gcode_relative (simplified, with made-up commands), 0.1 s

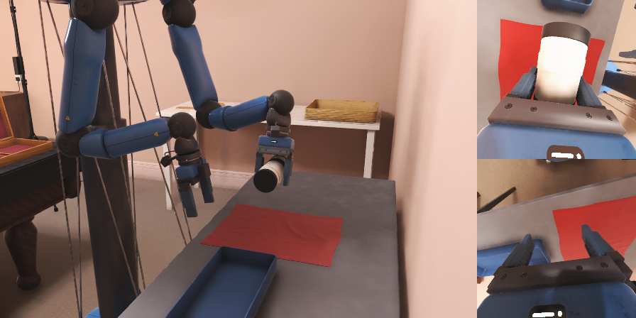R 334 -175 115, 21 0 -98, 0 100 0, 94. L 499 -45 165, 0 -34 -94, -100 0 0, 72. Base. Camera 815 -1122 568, -35 89 -29, 93 36 -1

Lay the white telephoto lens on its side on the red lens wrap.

T1 G91 G1 X-0.1 Y0.1 Z-6.6
T2 G91 G1 X-0.1 Y0.0 Z-6.4 A0.0 B0.0 C0.0 S62.3
